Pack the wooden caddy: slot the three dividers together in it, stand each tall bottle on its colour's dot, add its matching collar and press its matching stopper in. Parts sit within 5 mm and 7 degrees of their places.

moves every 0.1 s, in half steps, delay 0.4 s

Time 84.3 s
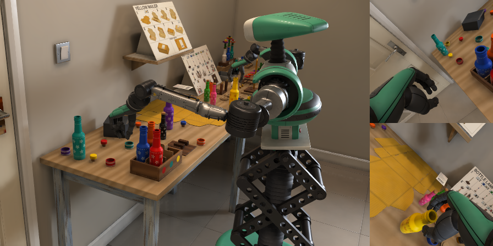C522 R586661848499600501406498533032t515522624i524570625m506569626r490541566l479540559e648609768 L455645586499600500584501445013t515467624i524439625m506439625r490460566l479460559e550606535

Rt501509498i499496499m500496498r500500499
R501500499t502518495i498493498m499492496r500500497l500500498
Rt502524493i499489497m499489495
Rr500500497l501500497
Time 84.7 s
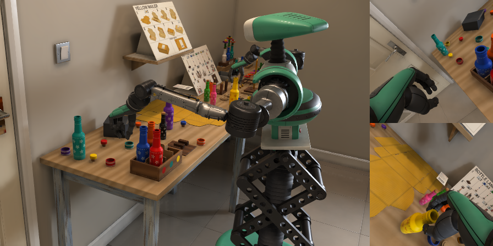C522 R586661848498600501406498533026t515524625i524566626m507564626r490541566l479540559e648609768 L455645586499600500584501445013t515467624i524439625m506439625r490460566l479460559e550606535

Rt502523493i498487496m500488495r500500497
R499486499i498487496l501501498
R497462494r500500497l500501498
R490438479
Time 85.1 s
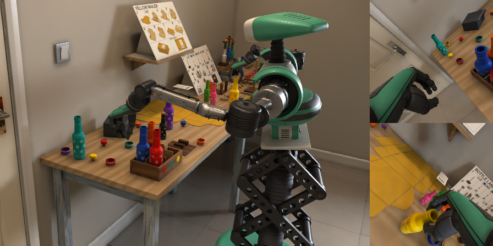C522 R587661848498600501406498533023t515527624i524566625m506563625r490541563l478540557e648609768 L455645586499600500584501445013t515467624i524439625m506439625r490460566l479460559e550606535

R479426450m500489496r500501497l500500498e529494481
R466428425500498500500e536492474
R459438409r500501497l500501498e537490472
R455450402497496500500
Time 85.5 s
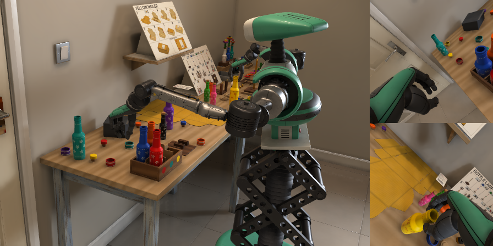C522 R586655846498600501406498533023t515527624i524566625m506563625r490541560l479541554e650608767 L455645586499600500584501445013t515467624i524439625m506439625r490460566l479460559e550606535

R453458398497496500500
R453466398497494500500r500501499l500501499
R453468395499494501500
R452472393499494501500
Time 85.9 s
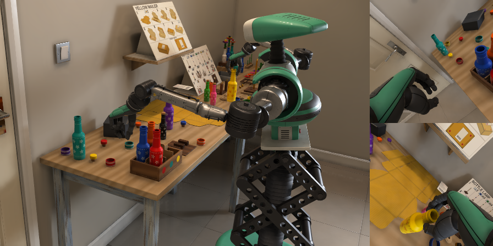C522 R578642829499600501405498532023t515527624i525566625m507563625r490542557l478541552e657606762 L455645586499600500584501445013t515467624i524439625m506439625r490460566l479460559e550606534

R451474392499492499500e506494494
R451476395499490499500e499496501
R451478395497490500500e494498506
R452482393499490501500e493496507
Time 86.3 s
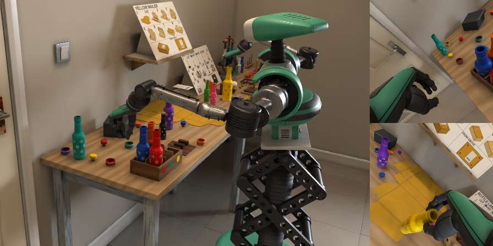C522 R568636808498600501404498528023t515527624i525566625m507563626r490542556l478542551e661603758 L455645586499600500584501445013t515467624i524439625m506439625r490460566l479460559e550606535

R451482392499490501500e481496515
R451480392500488500500
R449484393499486499500
R449484393497486500500
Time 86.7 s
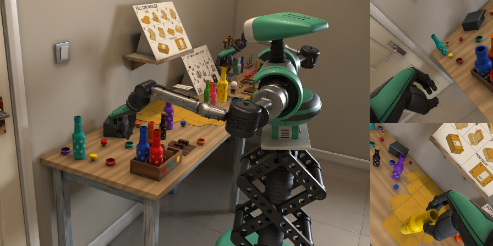C522 R558632787499600500402499522023t515527624i525566625m507563626r490542556l478542551e661603758 L455645586499600500584501445013t515467624i524439625m506439625r490460566l479460559e550606535

R449486393497486500500
R452486393500486500500
R451488392500486500500
R451490392499486501500
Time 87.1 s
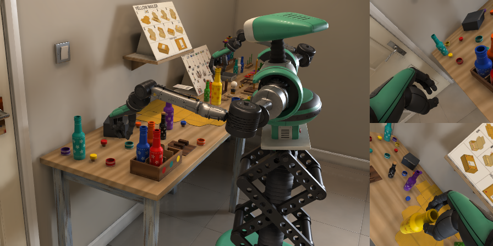C522 R548629765500600500401500513023t515527624i525566625m507563626r490542556l478542551e654601764 L455645586499600500584501445013t515467624i524439625m506439625r490460566l479460559e550606535

R449490393499488501500
R451490392500488500500
R449492390500488500500
R449494390500488500500
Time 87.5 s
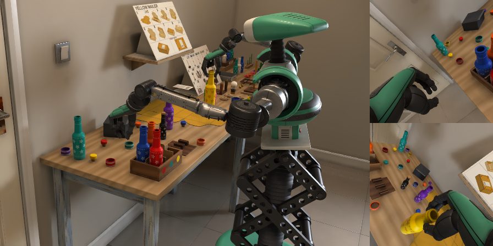C522 R538627743500600499400500503023t515527624i525566625m507563626r490542556l478542551e639600773 L455645586499600500584501445013t515467624i524439625m506439625r490460566l479460559e550606535

R449494390499488501500e347514498
R449494390499488501500e350506481
R451494389500490503500e356500467
R451498389500492500500
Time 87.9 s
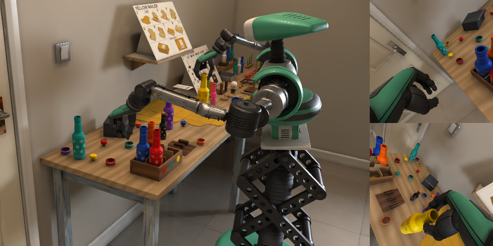C522 R528626721501600499400501495023t515527624i525566625m507563626r490542556l478542551e610604779 L455645586499600500584501445013t515467624i524439625m506439625r490460566l479460559e550606535

R451498389500492500500
R452502390500492500500
R452502390500494503500
R451502392500496503500e406490421
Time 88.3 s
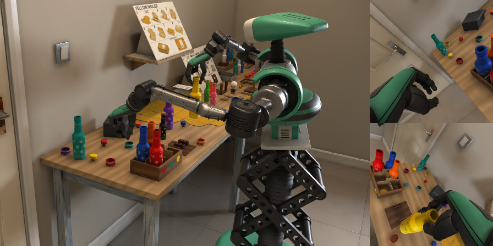C522 R518625699500600499401500488023t515527624i525566625m507563626r490542556l478542551e581605774 L455645586499600500584501445013t515467624i524439625m506439625r490460566l479460559e550606535

R451506392499496501500e418488415
R451510392499496501500e428490414
R453514392499496501500e438494413
R459520406
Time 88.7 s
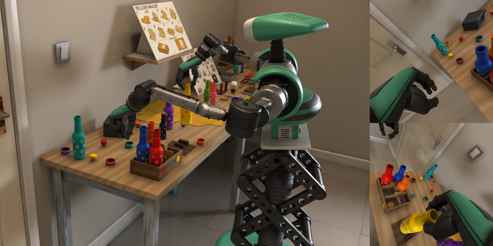C522 R508626677501600499401501484023t515527624i525566625m507563626r490542556l478542551e558604758 L455645586499600500584501445013t515467624i524439625m506439625r490460566l479460559e550606535

R468522430499498501500
R482522459
R493512484
hold
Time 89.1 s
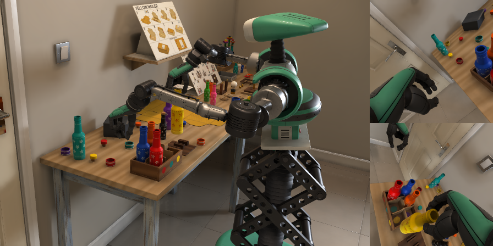C522 R498629656502600498402501481023t515527624i525566625m507563626r490542556l478542551e545603741 L455645586499600500584501445013t515467624i524439625m506439625r490460566l479460559e550606535

hold
hold
R500512503500500503500
R499528504
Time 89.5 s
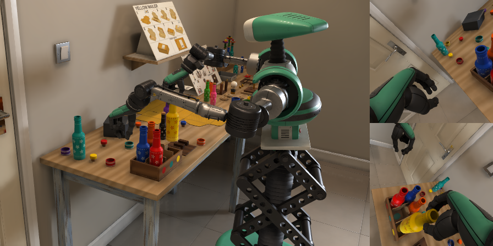C522 R496632650501600498402501481023t515527624i525566625m507563626r490542556l478542551e543604736 L455645586499600500584501445013t515467624i524439625m506439625r490460566l479460559e550606535

R499546504
R500554503
R501564501
R501568499e504528507
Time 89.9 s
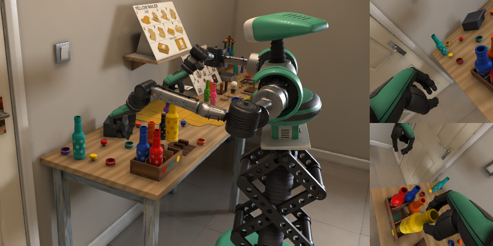C522 R496635651500600498402500481023t515527624i525566625m507563626r490542556l478542551e543606737 L455645586499600500584501445013t515467624i524439625m506439625r490460566l479460559e550606535

R501570499e506528506
R500566500e506528506
R500554500e504524501
R501542501
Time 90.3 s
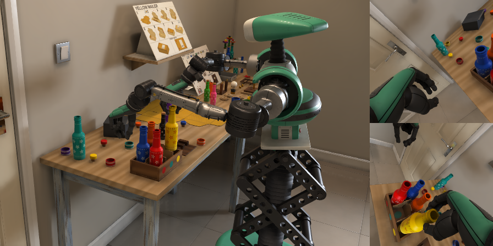C522 R495648651500600498402500481023t515527624i525566625m507563626r490542556l478542551e544612738 L455645586499600500584501445013t515467624i524439625m506439625r490460566l479460559e550606535

R500520500
hold
hold
hold
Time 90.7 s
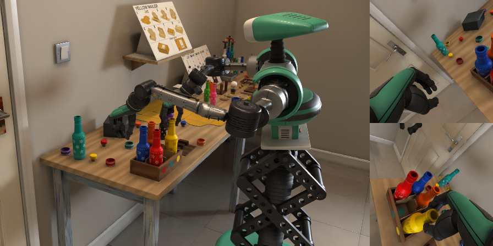C522 R495659651500600498402500481023t515527624i525566625m507563626r490542556l478542551e544616738 L455645586499600500584501445013t515467624i524439625m506439625r490460566l479460559e550606535

Rt502518495i498490497m499492497
R501500501t501506499i499497499m500497499
Rt500499500i500501500m500501500
Rt500499500i500501500
R500500500t500498500i500502500m500502500
R500496500t500498500i500502500m500502500
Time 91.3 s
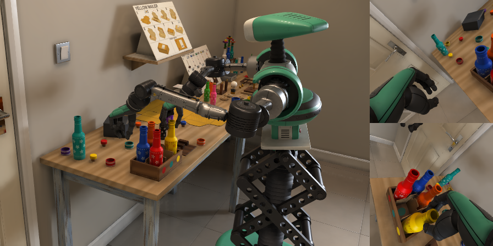C522 R495660651500600498402500481023t515527624i525566625m507563626r490542556l478542551e545617738 L455645586499600500584501445013t515467624i524439625m506439625r490460566l479460559e550606535

R500480506t500495500i500506500m500507500r500499501l500499501
R500462520t500490500i500510500m500513500r500499504
R498458552i499510500m500512500l500498503
R495462586500502500500i499506500r500499507l501498506
R493470616500504500500l501499504e555484583
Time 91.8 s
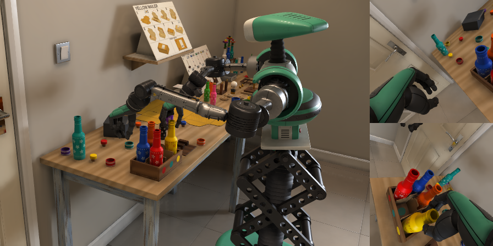C522 R495660651500600498402500481029t515523625i525569625m507566626r490542556l478542551e545616739 L455645586499600500584501445013t515467624i524439625m506439625r490460566l479460559e550606535

R493478633500504500500r500499505e571484590
R492486639500506500500r500500502l500500502
R494490640501508499500
R492494639501510499500r500500501
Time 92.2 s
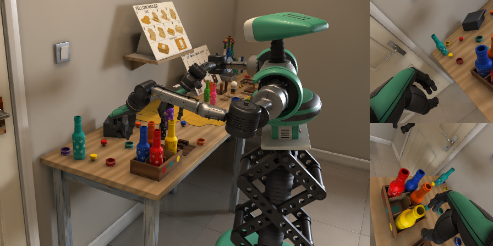C522 R495652663500600498402499482050t515514625i524579625m507579626r490541562l478540556e552613750 L455645586499600500584501445013t515467624i524439625m506439625r490460566l479460559e550606535

R491496640499512499500l501500501
R491498640499512499500e584490549
R492500641500512500500t500501500
R492500641
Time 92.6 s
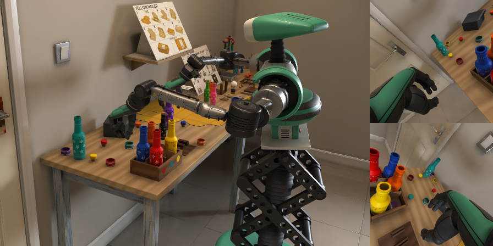C522 R493649691499600498401499487050t515514625i524579625m507579626r490540566l478540558e568612766 L455645586499600500584501445013t515467624i524439625m506439625r490460566l479460559e550606535

R492504639500508500500
R493504633
R493504624501504499500
R494504600
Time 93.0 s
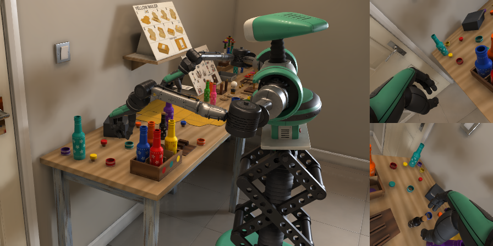C522 R491649720499600498400499495050t515514625i524579625m507579626r490540566l479540559e585611775 L455645586499600500584501445013t515467624i524439625m506439625r490460566l479460559e550606535

R496502571501502501500
R498500535
hold
R500500500
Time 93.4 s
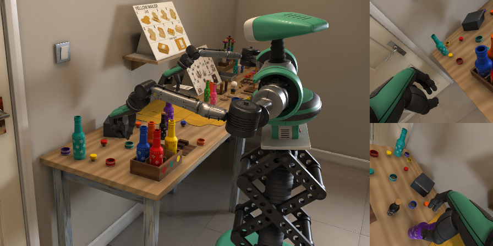C522 R490650746499600498400499498050t515514625i524579625m507579626r490540566l479540559e594610778 L455645586499600500584501445013t515467624i524439625m506439625r490460566l479460559e550606535

hold
hold
R500516497t500505500i500495500m500494500
R500532497
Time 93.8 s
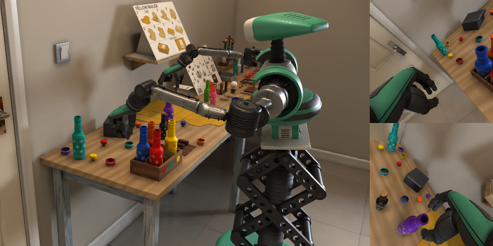C522 R489650753498600499400498499050t515514625i524579625m507579626r490540566l479540559e595610778 L455645586499600500584501445013t515467624i524439625m506439625r490460566l479460559e550606535

R500546497t500505500i500495500m500494500
R500546500t500505500i500495500m500494500
R500540500t500505500i500495500m500494500e500502500
R500528500t500505500i500495500m500494500
R500512500500500500500t500505500i500495500m500494500
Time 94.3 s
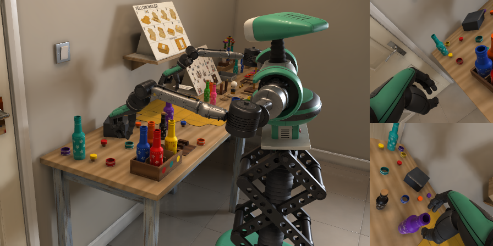C522 R489654752498600499400498499041t515518625i524575626m507574626r490540566l479540559e595612778 L455645586499600500584501445013t515467624i524439625m506439625r490460566l479460559e550606535

Rt500505500i500495500m500494500
Rt500505500i500494500m500499500
Rt500505499i500498500m500497499
Rt501514496i499495498m499493497r500500498l500500499
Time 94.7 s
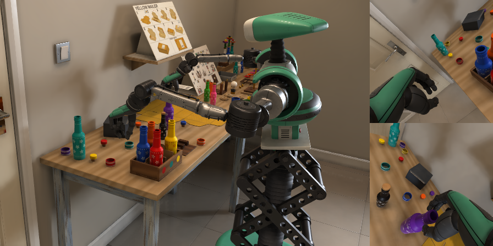C522 R489661752498600499400498499029t515524625i524569626m506567626r490540566l479540559e595612778 L455645586499600500584501445013t515467624i524439625m506439625r490460566l479460559e550606535

Rt502521493i498491496m499489495r500500497l500500497
Rt502517495i499492497m500491496
Rr500500497
Rm500492497r500500497l501501498
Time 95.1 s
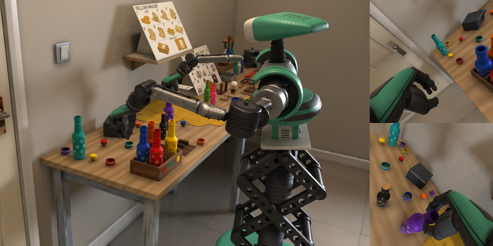C522 R489661752499600499400498499026t515525625i524567626m507565626r490540566l479540559e595612778 L455645586499600500584501445013t515467624i524439625m506439625r490460566l479460559e550606535

Rt501516496l501501498
Rr500500497l500501498
hold
R500496500r500500497l500500498
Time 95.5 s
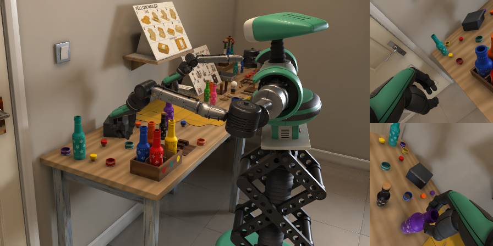C522 R489662752499600499400499499023t516527624i524566625m507564625r490540562l479540556e595612778 L455645586499600500584501445013t515467624i524439625m506439625r490460566l479460559e550606535

hold
Rr500501498l500501498
R500498500
hold
R503490497r499501499l500500499
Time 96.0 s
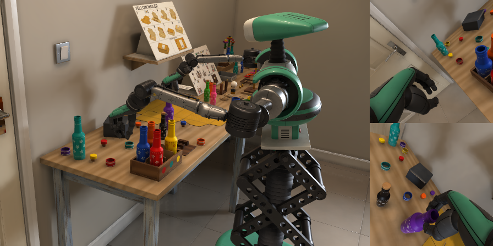C522 R489661752499600499400499499023t516527624i524566625m506564625r490540559l479541553e595612778 L455645586499600500584501445013t515467624i524439625m506439625r490460566l479460559e550606535

R509476494
R526462483
R547454465t500517495i498491498r500502499
R562450443500498500500t500516495i498492498
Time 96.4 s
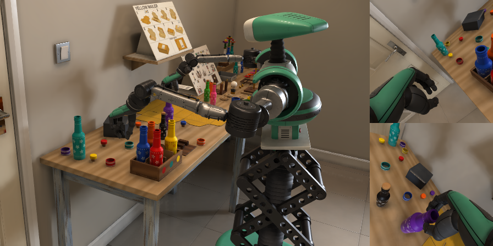C522 R489661752499600499400499499023t516527624i524566625m506564625r490541557l478542551e595612778 L455645586499600500584501445013t515467624i524439625m506439625r490460566l479460559e550606535

R560446424t501518495i498491498m500491497
R551448412499496499500t502520494i498490497m500490496
R535450401499494499500t502523493i499488497m500489496
R518454396499494499500
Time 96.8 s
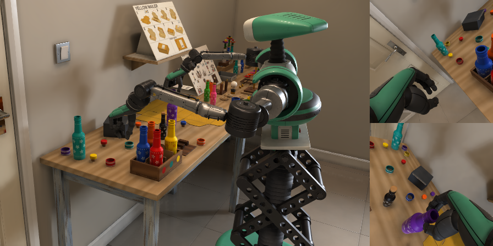C522 R497653746498600499400498498023t515527624i524566625m506564625r490543556l478542551e601610779 L455645586499600500584501445013t515467624i524439625m506439625r490460566l479460559e550606535

R506458391499494499500e432490488
R494462388499492499500e417490480
R485464389500490500500
R477468391500490500500
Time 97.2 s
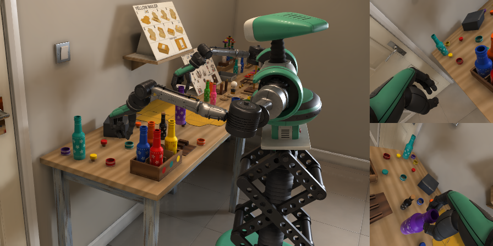C522 R505643727499600499400499495023t515527624i524566625m507564625r490543556l478542551e598608779 L455645586499600500584501445013t515467624i524439625m506439625r490460566l479460559e550606535

R472472391500492500500
R466474391500492500500
R462476392500492500500e403484435
R459480395500494500500e412480429
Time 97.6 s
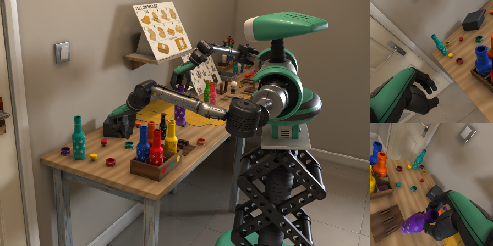C522 R503637705499600498401499489023t515527624i525566625m507564626r490543556l478542551e580607773 L455645586499600500584501445013t515467624i524439625m506439625r490460566l479460559e550606535

R455480396500494500500e419480423
R452480399499496501500e428482417
R450482400499496501500e435484413
R453486412e447486420
